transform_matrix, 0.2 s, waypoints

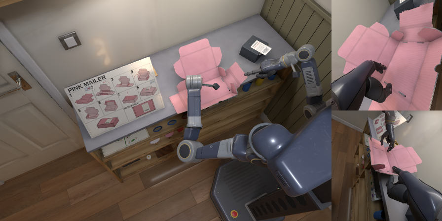R 440 -156 936, 3 5 -100, 60 80 6, 0, tips 28 83 88, 27 143 98, 6 40 64, -9 38 58, -21 38 54. L 544 180 897, -7 5 -100, -80 60 9, 51, tips 18 -38 119, 21 -106 124, 2 -102 126, -9 -37 58, -21 -38 54. Base. Camera -21 584 1961, 44 -17 -88, -43 -90 -4
right matrix: -0.803 0.595 0.034 0.440 0.596 0.802 0.046 -0.156 0.001 0.057 -0.998 0.936; gripper: 0.000; thumb: 0.028 0.083 0.088; index: 0.027 0.143 0.098; middle: 0.006 0.040 0.064; ring: -0.009 0.038 0.058; little: -0.021 0.038 0.054
left matrix: -0.600 -0.797 -0.070 0.544 -0.800 0.597 0.052 0.180 0.000 0.088 -0.996 0.897; gripper: 0.051; thumb: 0.018 -0.038 0.119; index: 0.021 -0.106 0.124; middle: 0.002 -0.102 0.126; ring: -0.009 -0.037 0.058; little: -0.021 -0.038 0.054
base: 0.000 0.000 0.000

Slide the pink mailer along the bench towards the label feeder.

right matrix: -0.803 0.595 0.033 0.440 0.596 0.802 0.047 -0.156 0.002 0.057 -0.998 0.936; thumb: 0.028 0.084 0.088; index: 0.027 0.146 0.094; little: -0.021 0.037 0.055
left matrix: -0.561 -0.824 -0.087 0.545 -0.828 0.558 0.057 0.195 0.002 0.104 -0.995 0.902; thumb: 0.018 -0.039 0.119; middle: 0.001 -0.103 0.126; ring: -0.010 -0.037 0.058; little: -0.020 -0.038 0.055
